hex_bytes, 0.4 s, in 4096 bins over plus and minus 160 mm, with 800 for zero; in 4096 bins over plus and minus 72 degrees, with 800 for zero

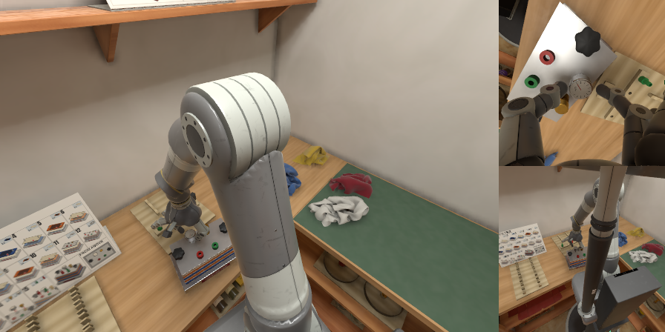R -218 688 418, -5 100 2, -94 -5 34, 46, tips 0 -36 176, 30 124 157, 0 34 178, -30 124 157. Base. Head -35 41. Camera 1718, 0 66 75, 100 0 0

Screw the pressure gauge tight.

7FA7F7832803820553B17800800800800800800800800800800800800800800800800800
